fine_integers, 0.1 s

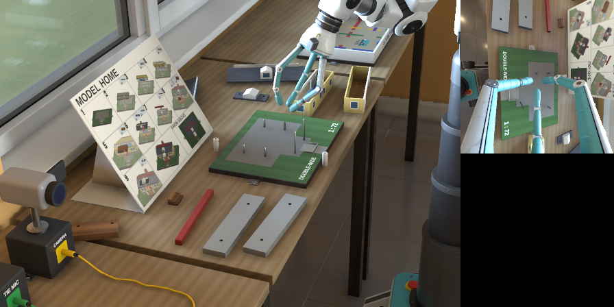R 422 22 955, 40 23 -89, 79 -58 20, 23, tips 0 -18 198, 15 9 197, -15 9 197. Base. Camera 70 1658 1750, 26 -84 -48, -96 -27 -4
42225,2180,95452,-26802,-14279,-7358,2271,0,-1817,19771,1522,870,19727,-1525,870,19727,0,0,0

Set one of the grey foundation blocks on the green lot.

42020,8855,93212,-25713,-15305,-6556,3741,0,-2538,19964,2140,1309,19957,-2143,1309,19956,3,1,1
